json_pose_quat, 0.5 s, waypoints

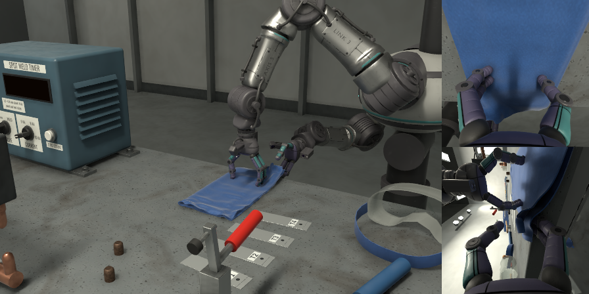R 231 242 886, 3 99 -14, 10 -14 -98, 29, tips 0 -20 96, 8 20 97, -8 21 97. L 273 316 872, 0 0 -100, 100 -2 0, 56, tips 0 34 96, 8 -33 97, -8 -33 97. Camera -191 1132 1272, 51 -79 -33, -84 -54 -2
{"right": {"position": [0.231, 0.242, 0.886], "rotation": [0.655, -0.754, -0.028, -0.045], "gripper": 0.029, "thumb": [0.000, -0.020, 0.096], "index": [0.008, 0.020, 0.097], "middle": [-0.008, 0.021, 0.097]}, "left": {"position": [0.273, 0.316, 0.872], "rotation": [0.000, 0.713, 0.701, 0.000], "gripper": 0.056, "thumb": [0.000, 0.034, 0.096], "index": [0.008, -0.033, 0.097], "middle": [-0.008, -0.033, 0.097]}}

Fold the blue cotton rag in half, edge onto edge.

{"right": {"position": [0.248, 0.242, 0.882], "rotation": [0.656, -0.752, -0.027, -0.051], "gripper": 0.008, "thumb": [0.000, -0.007, 0.094], "index": [0.008, 0.009, 0.096], "middle": [-0.008, 0.009, 0.096]}, "left": {"position": [0.273, 0.316, 0.870], "rotation": [0.002, 0.712, 0.702, 0.001], "gripper": 0.057, "index": [0.008, -0.032, 0.097]}}
